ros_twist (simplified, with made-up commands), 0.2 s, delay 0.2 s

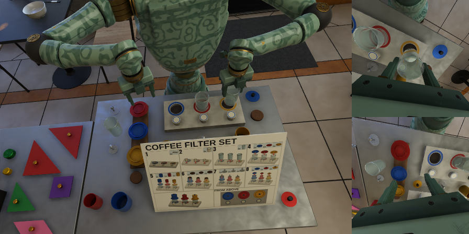R 359 -240 197, 0 0 -100, -19 98 0, 72. L 381 111 125, -1 0 -100, -2 100 0, 59. Base. Camera 867 -176 838, -52 5 -85, 24 97 -9

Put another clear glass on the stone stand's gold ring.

right_twist: {linear: {x: 0.000, y: 0.000, z: 0.000}, angular: {x: 0.00, y: 0.00, z: 0.00}}
right_gripper: {position: 0.072}
left_twist: {linear: {x: -0.004, y: -0.003, z: -0.038}, angular: {x: 0.00, y: 0.00, z: 0.00}}
left_gripper: {position: 0.052}
cmd_vel: {linear: {x: 0.000, y: 0.000}, angular: {z: 0.00}}
